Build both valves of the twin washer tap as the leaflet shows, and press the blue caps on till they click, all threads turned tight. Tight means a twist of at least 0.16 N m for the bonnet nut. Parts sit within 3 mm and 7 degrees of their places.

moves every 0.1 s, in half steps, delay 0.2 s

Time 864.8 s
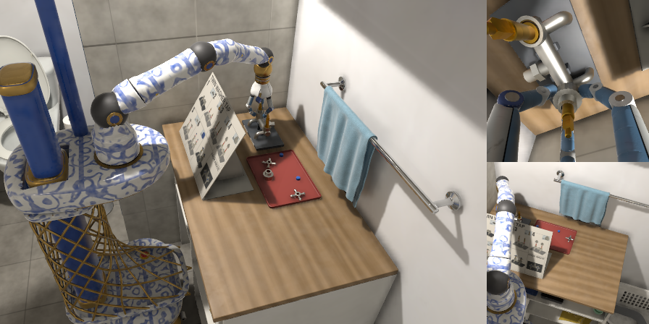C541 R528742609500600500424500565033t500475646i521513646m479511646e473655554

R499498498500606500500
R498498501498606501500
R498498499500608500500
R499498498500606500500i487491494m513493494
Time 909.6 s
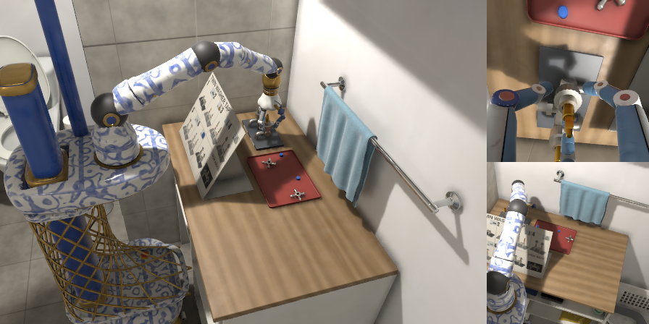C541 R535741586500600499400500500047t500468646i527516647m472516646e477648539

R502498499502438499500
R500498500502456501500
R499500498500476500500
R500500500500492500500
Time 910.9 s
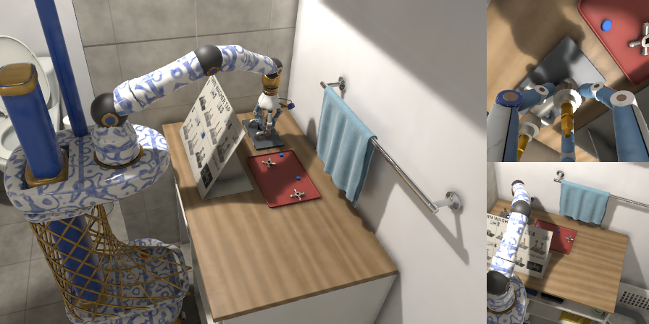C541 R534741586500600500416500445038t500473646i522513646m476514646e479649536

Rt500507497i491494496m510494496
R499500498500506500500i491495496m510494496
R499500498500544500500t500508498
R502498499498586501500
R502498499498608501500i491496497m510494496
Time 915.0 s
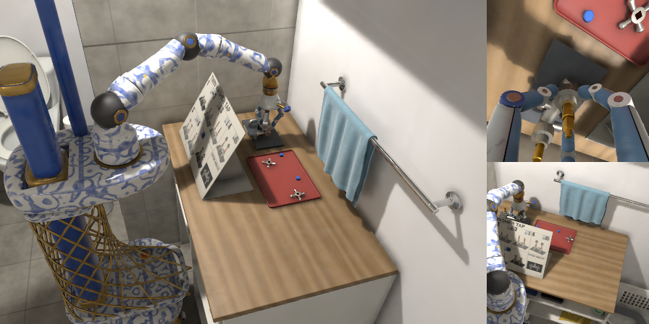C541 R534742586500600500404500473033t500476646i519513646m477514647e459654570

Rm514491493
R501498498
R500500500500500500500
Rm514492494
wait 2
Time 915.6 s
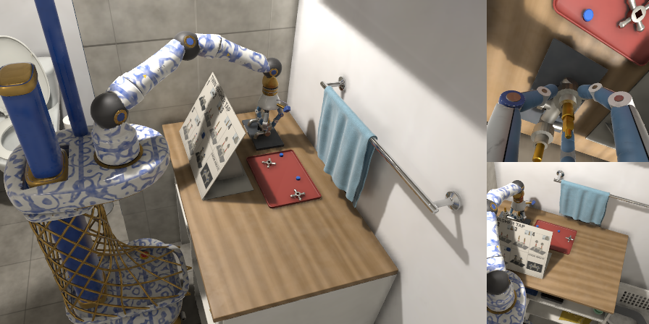C541 R534742586500600500404500474033t500476646i520512646m478513646e459654570

Ri489493495m513493495
R503496497t500504499i495496498m506497498
R505494494t500499500i500500501m500499500
Ri501500500m499500500
R503496497500492500500t500498500i502500500e499506504
R501500498498454501500t500497500i502501499m500500499
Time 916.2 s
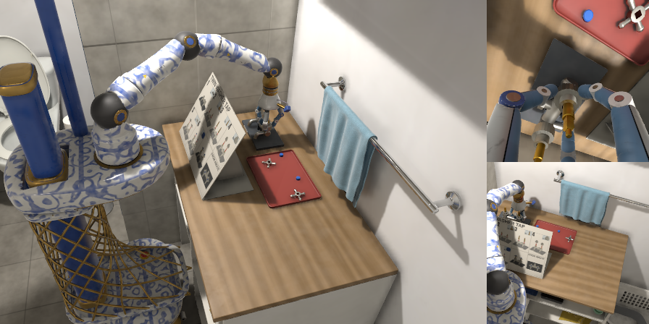C541 R534742586500600500404500474036t500475646i521513647m476514647e459654570

R499500498498414501500t500496500i503502500m500500499
R499500498501394502500m500501499
R499500498501390502500i502501500m501501499
R500500500500388500500
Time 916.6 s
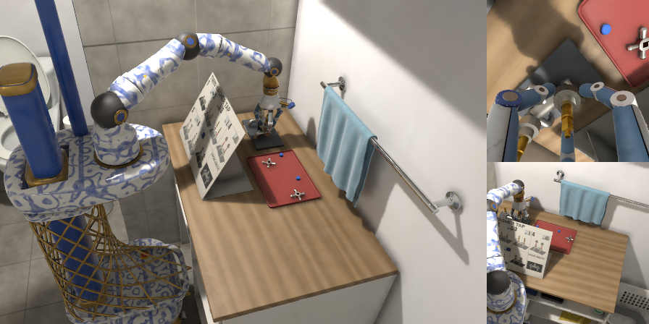C541 R534742586500600499417500444040t500472646i522514646m473515647e459654569

R500500500500390500500
R498500501501390502500i502501500
R500498500499390502500
R500500500500390500500
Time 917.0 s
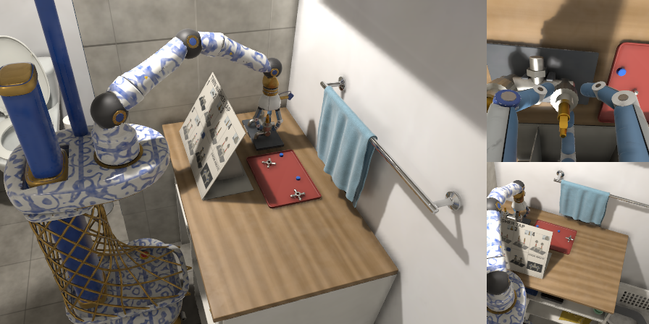C541 R534742586501600500495500400043t500470646i524515646m474516646e461650565

R499500498500390500500e508490485
R499498498501388502500
R500500500499390502500
R500500500501390502500
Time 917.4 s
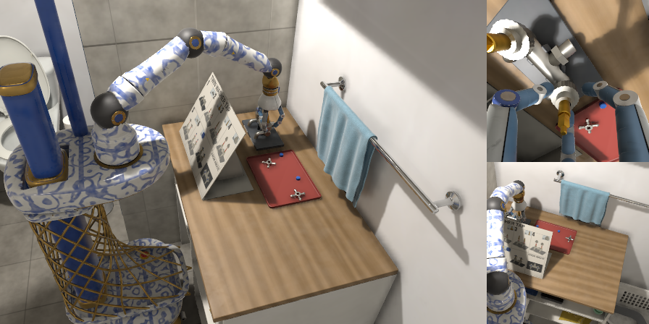C541 R534742586501600500570499429044t500469646i526516646m474516646e463648561

R500500500501390502500
R499500498501390502500
R500500500500390500500t500499500
R498500501500388500500m499500500
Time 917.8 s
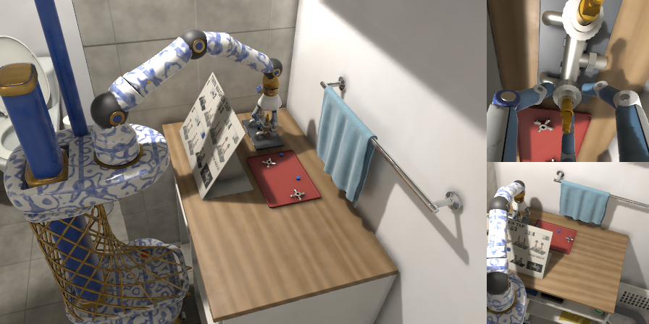C541 R534742586500600500600500503044t500470646i526516646m474516646e466646557

R498500501501390502500m499500501
R500500500501390502500
R500500500501390502500i501500500
R500500500500390500500
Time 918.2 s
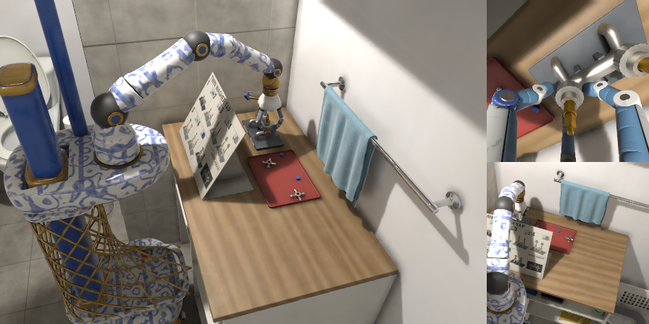C541 R534742586500600501565500576045t500469646i526516646m473516646e469645552

R498500501500390500500e511502486
R498500501501390502500
R500500500501390502500
R500500500500390500500
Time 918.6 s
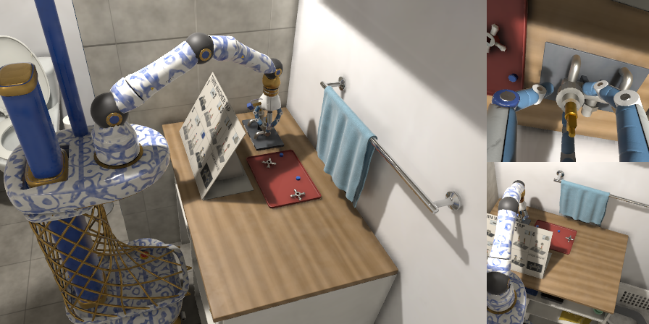C541 R534742586500600500489500599046t500469646i527516646m473516647e472646548

R498500501500390500500
R498500501500388500500
R500500500502390501500
R500500500502390501500
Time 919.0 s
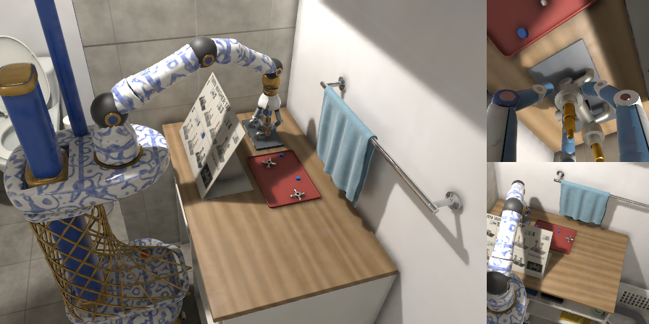C541 R534742586500600499419500559046t500469646i527516646m473516647e474647544

R500500500500390500500
R498500501500390500500
R499498498502398499500
R500498500502434499500
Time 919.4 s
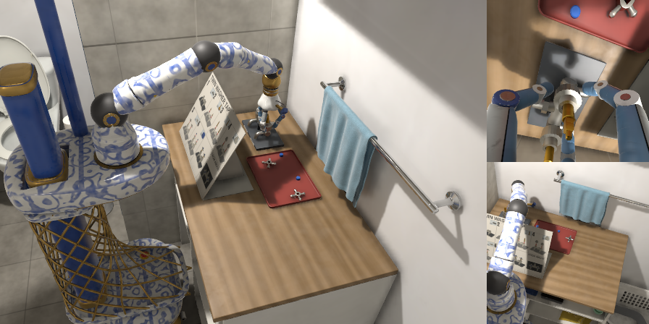C541 R534742586500600499402500481046t500469646i527516646m473516647e477648539

hold
hold
hold
R499500498t500502501i498499501m503498500
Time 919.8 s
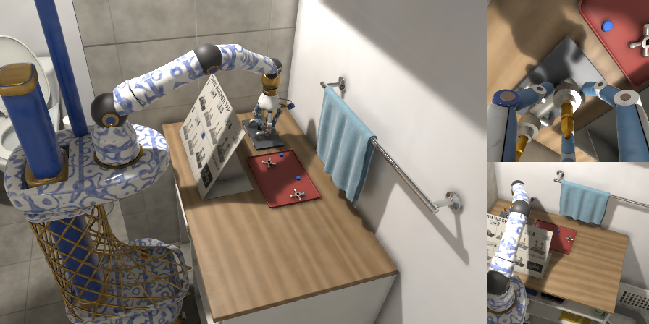C541 R534742586500600499417500444046t500469646i527516646m473516647e478649537

Rt500504501i496498501m505497500
Rt500504500i496498500
Rt500505500i495497500m504498500
Rt500503499i496497498m504497498
Rt500506497i493495496m508495496
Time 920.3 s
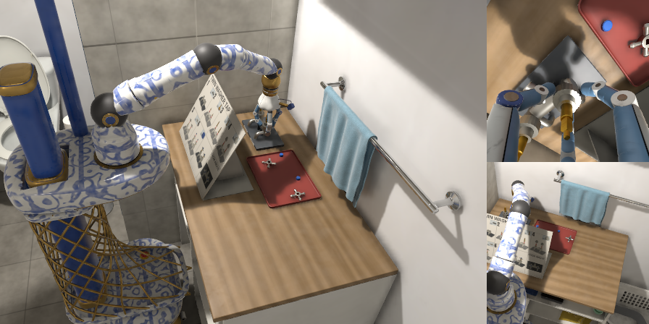C541 R534742586500600500417500445039t500472647i524514647m476514647e478649537

R500500500500506500500t500504498i495497498m507496497
R500498500500542500500t500505498i496498498m507496497
R502498499500582500500t500506498i495497498m508494497
R502498499498602501500t500507498i492497497m509492496
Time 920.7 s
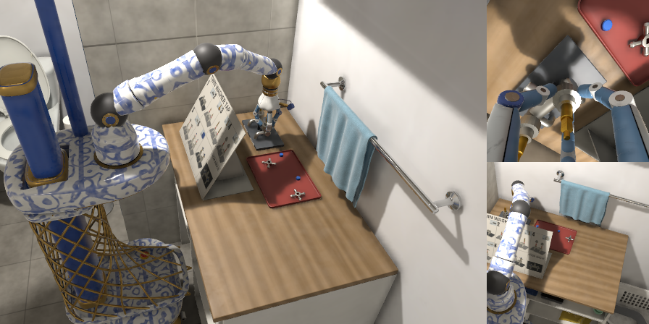C541 R534742586500600500416500446035t500474646i521512645m478514646e478649537

R501498498498604501500t500508497i490496496m511491495
R501498498500604500500t500508497i489495495m512490494
R501498498499604498500t500509496i487494494m514489493e486490523
R501498498498604499500
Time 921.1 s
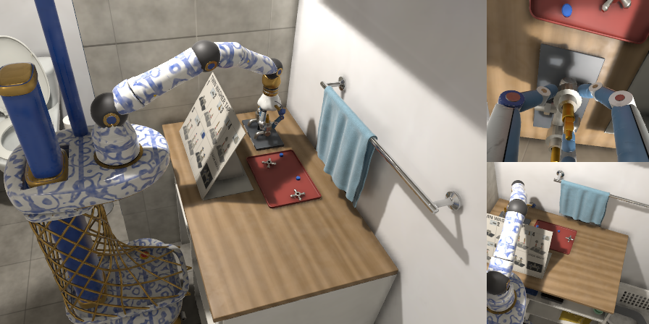C541 R534742586499600500401499511034t500476646i521512646m478514646e477648540

R501498498498604501500t500508497
R503498497500604500500
R503496497499606498500
R503496497498606499500m513488493
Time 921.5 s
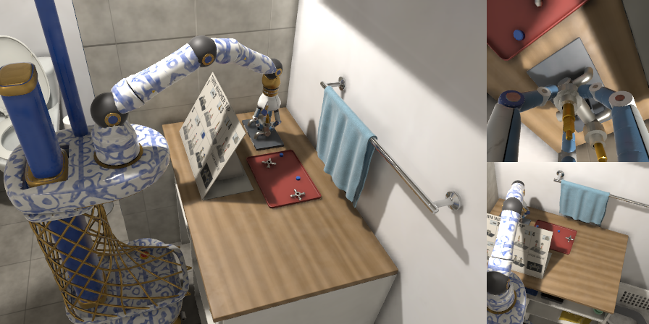C541 R534742586499600500437500577033t500476645i521512645m478514646e474647545

R503498497498604501500
R503498497500604500500
R503496495499604498500
R503496495499604498500i485495494m511489494
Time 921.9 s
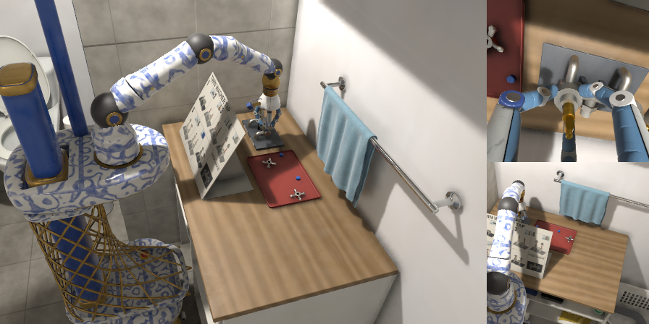C541 R534742586499600500510500600033t500476646i522512646m480514646e472646549

R503496495499604498500
R503496495499604498500
R503496495499606498500
R503496495500606500500t500509496i484496494m510490495
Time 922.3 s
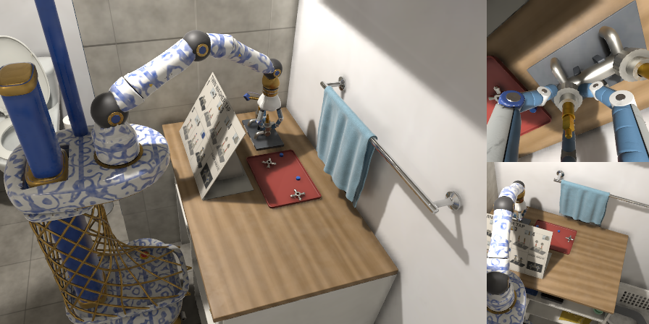C541 R534742586500600501576500564033t500476646i522512646m480513646e469646553

R503496495500604500500
R503496495499604498500
R503496495499604498500
R503496495499604498500t500511496i486497495e485510527
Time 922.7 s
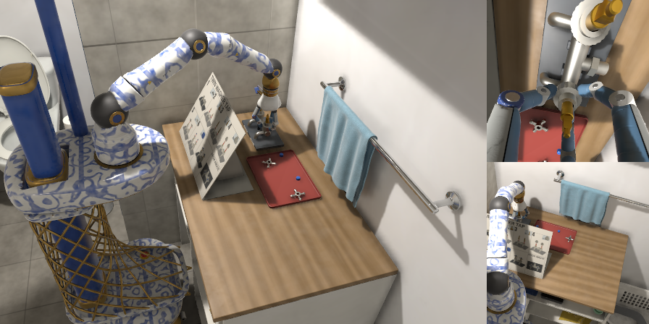C541 R534742586500600501600500492033t500474646i522511646m480512646e466646557

R503496495499604498500
R501496496499604498500
R501496496500602500500t500513495i489497495m512494494
R501496496500584500500
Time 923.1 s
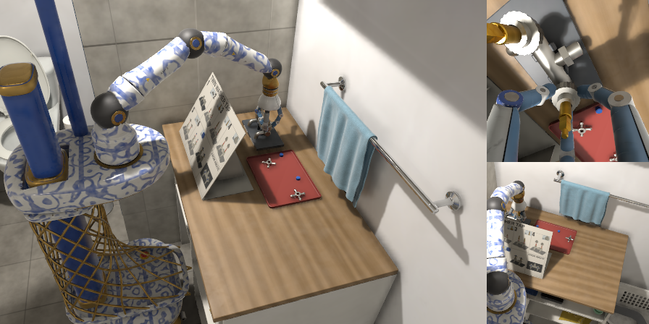C541 R534742586501600500565500424033t500473646i519512645m478510646e463648562

R503496497499562498500i491496496
R503496497499552498500
R503496497499552498500
R503496497500552500500
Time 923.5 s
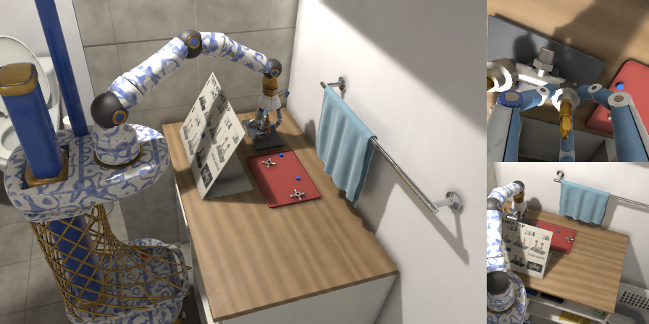C541 R534743586500600500509500400033t500474646i518512645m478511646e462650565

R503496497500552500500i492494496m514493494
R503496497499552498500
R503496497499550498500t500511496m513490493
R503496497500550500500i490497496m512488493
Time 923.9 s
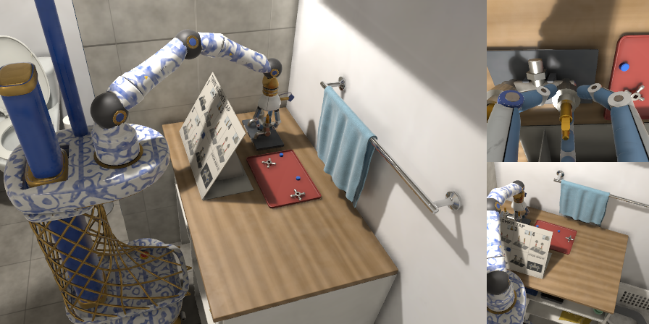C541 R534743586500600500471500404033t500475646i519511645m478513646e461651566

R503496495500552500500
R503496495499554498500i489498496m511486493
R501496498499550498500
R502496499500538500500i491501497m510482493
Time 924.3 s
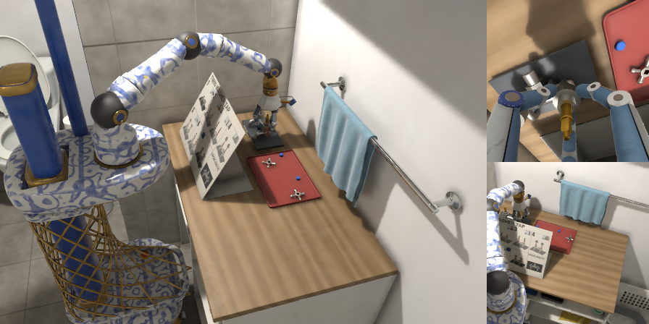C541 R534742586500600500438500422032t500475646i519509645m479516646e460652568

R502496499500526500500i491503497m509480493
R502498499500520500500i490503497m508479493
R500500500500494500500
hold
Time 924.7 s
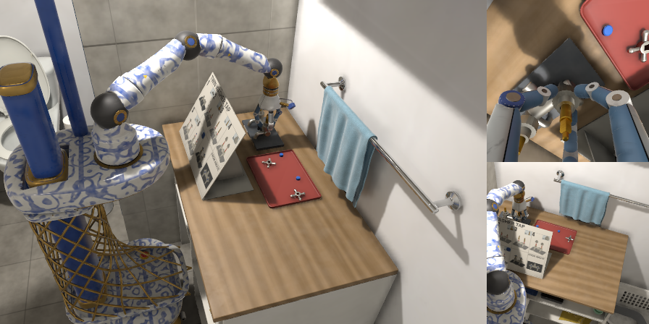C541 R534742586500600500419500441032t500476646i519508645m480518646e460653569

Ri493499497m509479492
hold
hold
R502500501500514500500t500511495i495499498
R502500501500526500500
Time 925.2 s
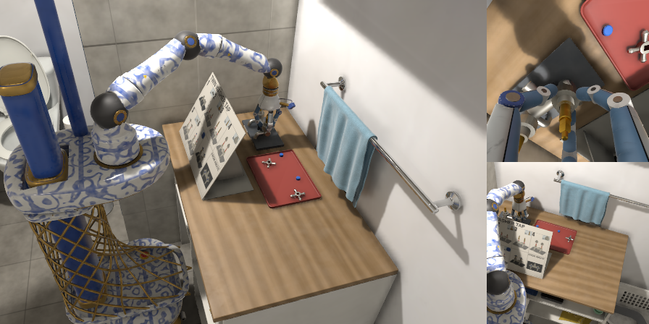C541 R534742586500600500420500440032t500475646i516512644m479516647e460653569

R502500499500520500500
R502500499
hold
hold
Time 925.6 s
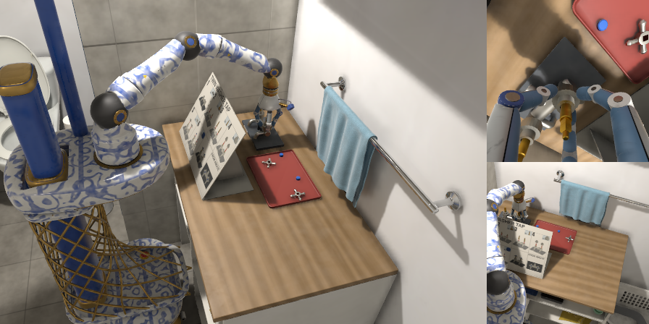C541 R534742586499600500413499450032t500475646i517512645m479517646e459654569

R500500500500500500500
hold
Ri495499498
hold
R500500500500500500500
hold
Ri496498499
hold
R500500500500500500500
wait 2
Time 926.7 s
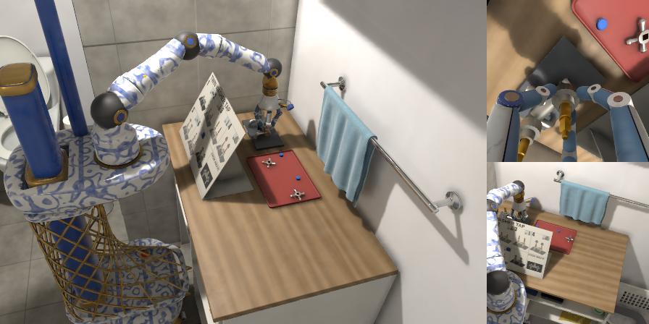C541 R534742586499600499414499450032t500474646i517512645m480516646e459653569

hold
Rt500509497i497499499m509487495
R502500499500502500500t500504499i499500500m503494499
R504498499500504500500t500499500i501500500m499500500
Rt500499500i501501500m499500500
R504500499t500498500i502501500m498500500
Rt500497500i502501500m498499499
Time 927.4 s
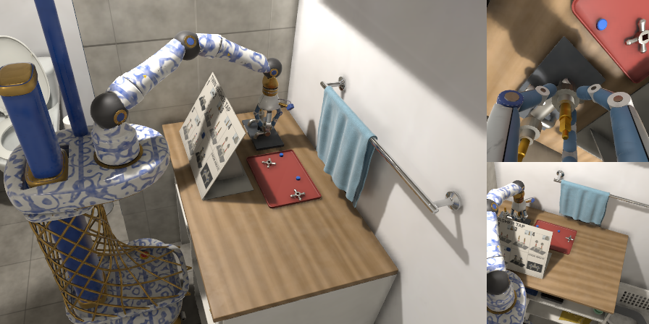C541 R534742586499600499413499450034t500474646i518512645m479517647e459653569

Rt500495500i506503500m496499499
Ri507503501m495498499
Ri507503501m494498500
Ri505502501m495498500
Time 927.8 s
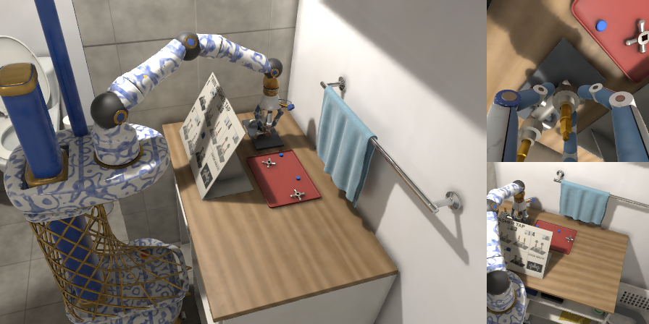C541 R534742586499600499413499451040t500470646i520514645m476519646e460654569

Rm498499501
hold
Rt500499500i501500500m501500500
Rm501500500
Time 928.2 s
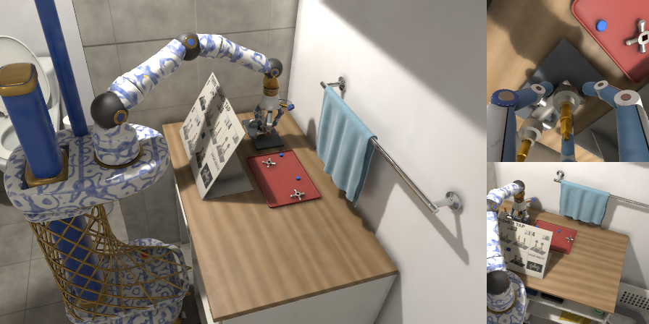C541 R534742586499600499413499451049t500468646i528517646m471517647e460654569

R500498500
R500488500
R500478500
R500462500500492500500
R500448500500480500500
R503434491500466500500
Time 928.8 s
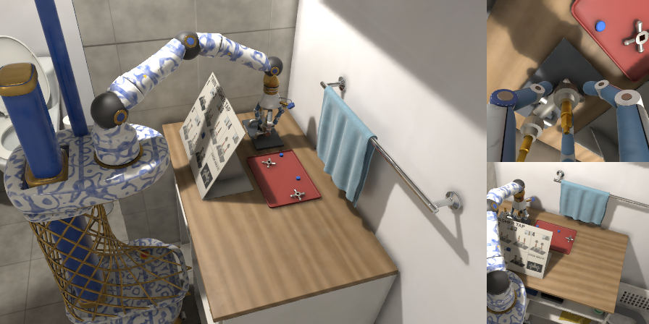C541 R534741586500600499413499451050t500467646i528516646m471517647e459653569

R510432478501454502500
R524460453501450502500
R534500431500450500500
R536532425500450500500
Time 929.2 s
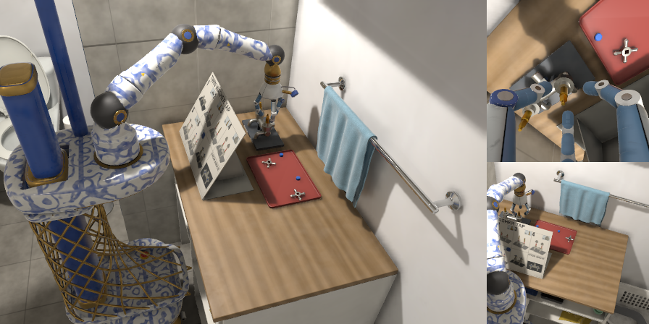C541 R535727584500600500427500432050t500467646i528516646m471517647e459646565

R532548424501450502500
R525554422501448502500
R515554423500448500500
R493552427500450500500
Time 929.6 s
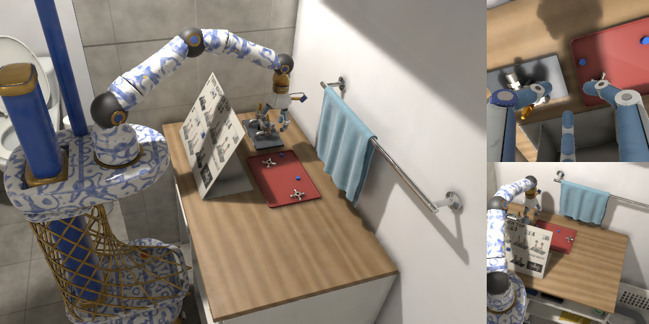C541 R542732568499600500457500410050t500467646i528516646m471517647e466646557

R474546435500452500500
R471542450500458500500
R475538466500470500500
R487534483500484500500
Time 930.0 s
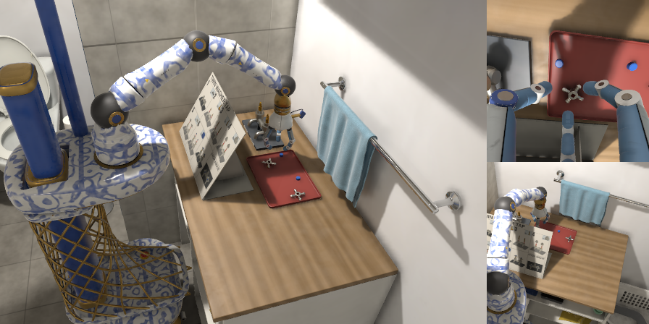C541 R542743553499600500494500400050t500467646i528516646m471517647e470645551

R494524493
R499514498
hold
R500500500
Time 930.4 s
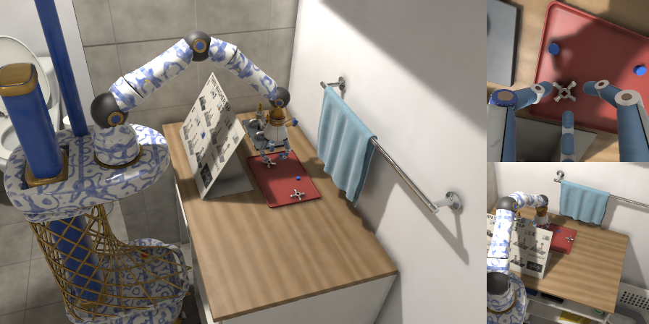C541 R538750548499600500509500400050t500467646i528516646m471517647e470644549

hold
R501500502
R499508502500498500500
R495518504
R495526504500498500500
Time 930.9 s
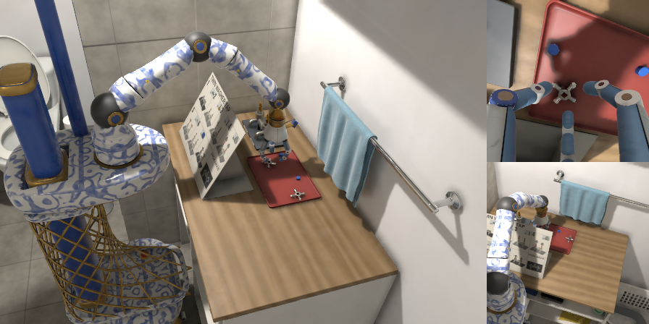C541 R538751548499600500508500400050t500467646i528516646m471517647e471645549

R495530504e503518512
R497524503500498500500
R498516501
R500508500
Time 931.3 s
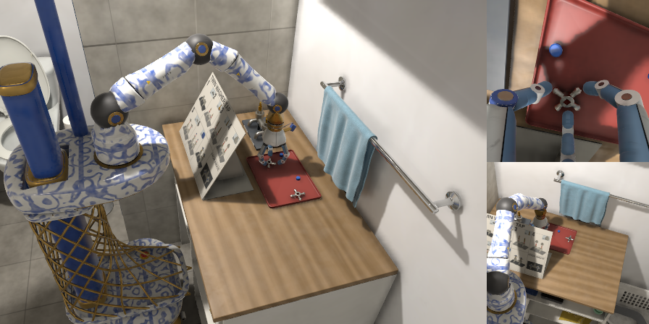C541 R537757549499600500510500400050t500467646i528516646m471517647e471648550

hold
hold
hold
Rt500504500i497498500m504497500
hold
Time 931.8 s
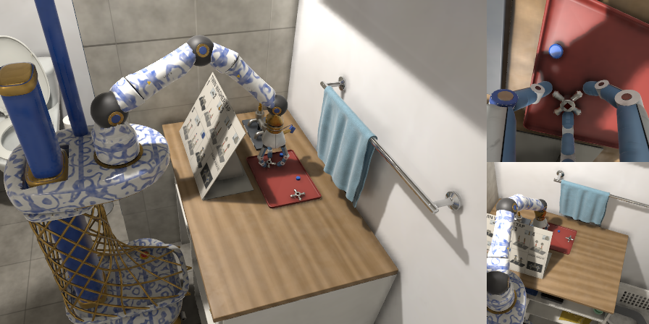C541 R537759549499600500510500401050t500467646i528516646m471517647e472649551

Ri497498500m504497500
Rt500504500i497498500m504498500
Ri497498500m504498500
Rt500499500i500500501m501500499
Rt500502499i496498499m505497498
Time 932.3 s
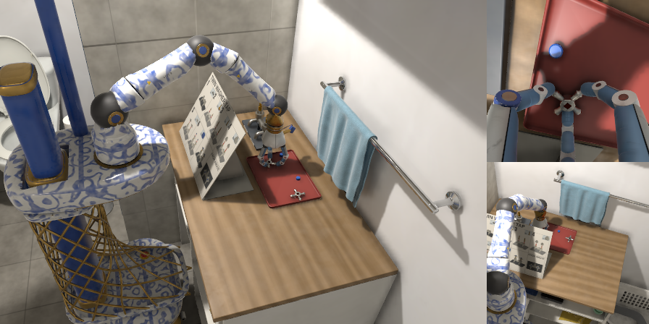C541 R537759549499600500510500401041t500471646i525514646m475514647e472649551

Rt500506498i491495497m509495496
Rt500509497i489494495m511493495
Rm511494496
R500494500i491495496
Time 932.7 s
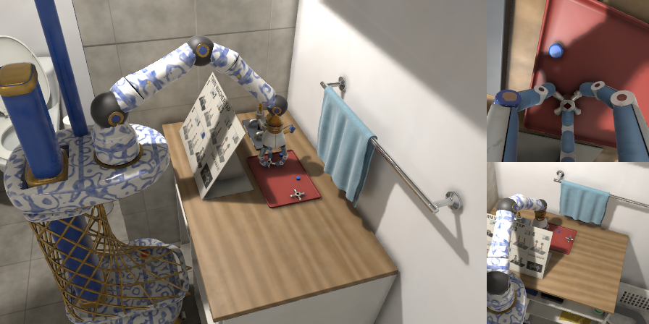C541 R537759549499600500510500401039t500472646i524513646m476513646e472649551

R500482500
R499466502
R493452512500496500500
R483444528500490500500
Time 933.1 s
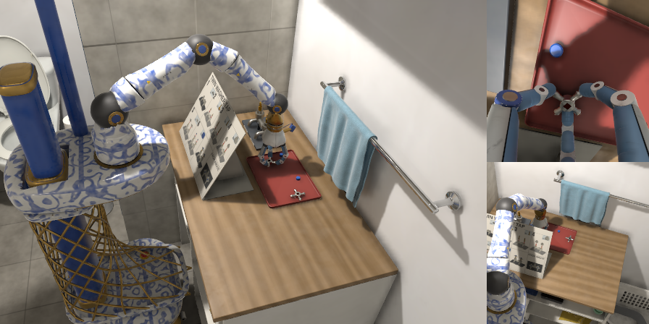C541 R537756549499600500510500401038t500472646i523513646m476513646e471648551

R471440550500486500500
R460442568500484500500
R453450581500482500500
R448454586500482500500
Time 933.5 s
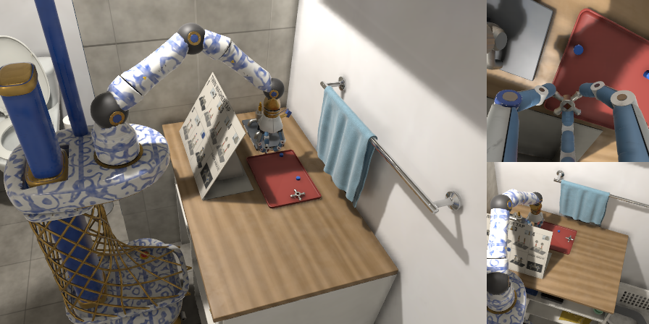C541 R533744557500600500518500402038t500472646i523513646m477513646e465640553

R447456589500484500500
R449456588498484501500
R456456590499482502500
R469456593501482502500
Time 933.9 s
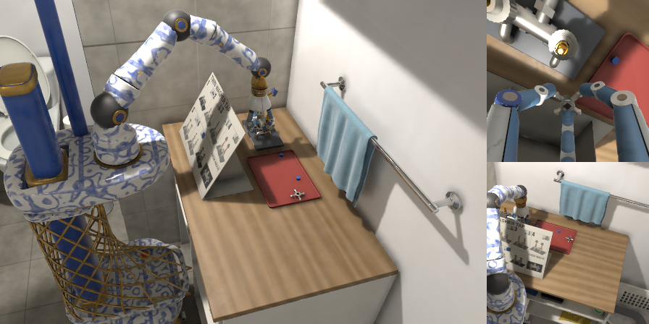C541 R522734576501600500531500405038t500472646i523513646m477513646e454632559

R491458597500482500500m510493496
R517462593500482500500
R542470586502484501500
R554480569502486501500
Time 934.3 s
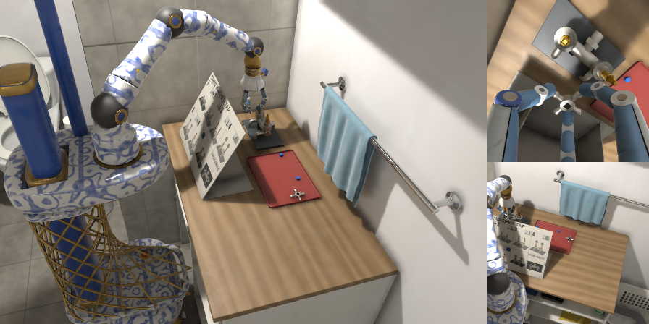C541 R517725596501600499543499410038t500472646i523513646m476513646e448632564

R551494554502488499500
R538508537502492499500
R520520517502496499500
R507520504
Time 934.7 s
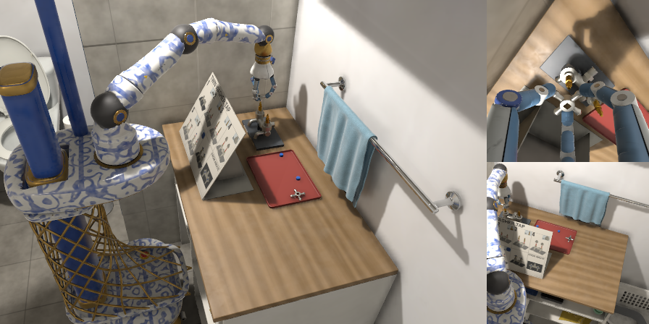C541 R527721610500600500552500414038t500472646i523513646m476513646e458647567

R502510499
hold
hold
hold
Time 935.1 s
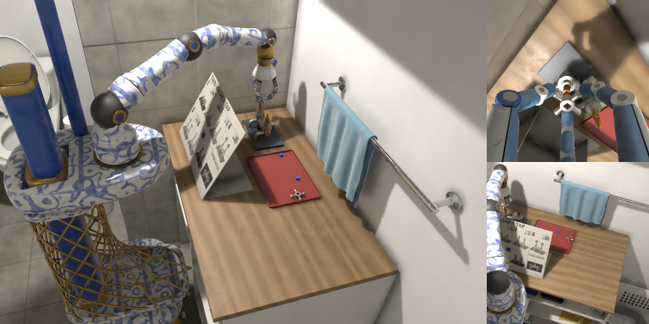C541 R529724611500600500553500415038t500472646i523513646m476513646e461653568

R498500499
R497502497
R497504497500502500500
R497508497
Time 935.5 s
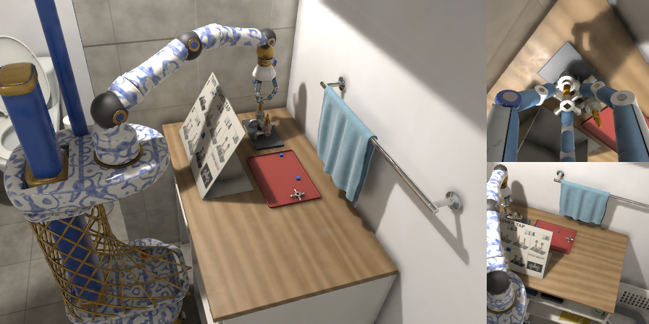C541 R529725611500600500553500415038t500472646i523513646m476513646e461653567

R498510499
R498510501
R500510500
R500510500
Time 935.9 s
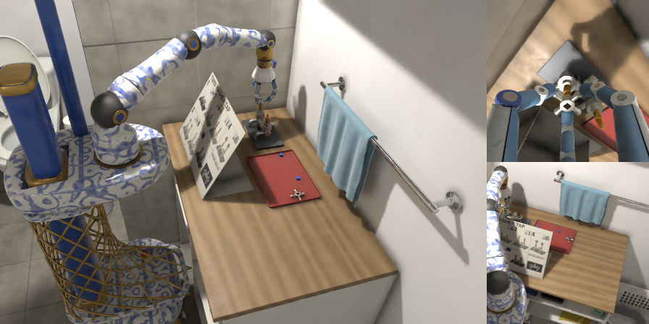C541 R528726610500600500552500414038t500472646i523513646m476513646e460652568

R499510498i491496496
R500510500
R500510500
R500510500
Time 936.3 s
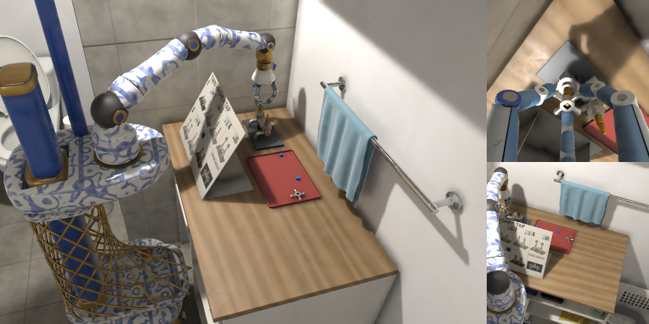C541 R528729610500600500552500415038t500472646i523513646m476513646e460653568

R499510498
R500510500
R500508500
R500498500
